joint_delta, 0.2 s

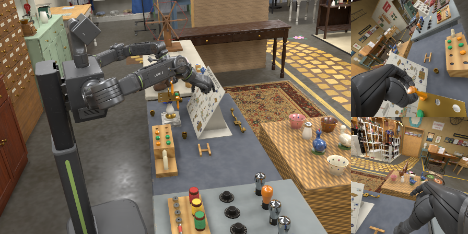R joints 3 112 8 112 99 -49 65, 501 -360 399, 21 44 -87, 90 -44 0, 53, tips 12 -5 104, 12 84 105, 5 37 62, -8 34 55, -18 33 50. L joints 86 49 -77 105 93 -64 -4, 517 112 271, -1 0 -100, -51 86 0, 15, tips 13 -25 104, 19 -52 104, 5 -53 105, -9 -36 47, -18 -35 43. Torso joints 703. Base. Camera -21 -1568 961, 27 84 -46, 94 -34 -7

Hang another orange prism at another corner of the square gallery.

R500500500500500500501501t500500500i499499500m500500499l500501499 L492531517398564474355485t501486496i499505498m500508497r500500500l501501501 B500500500
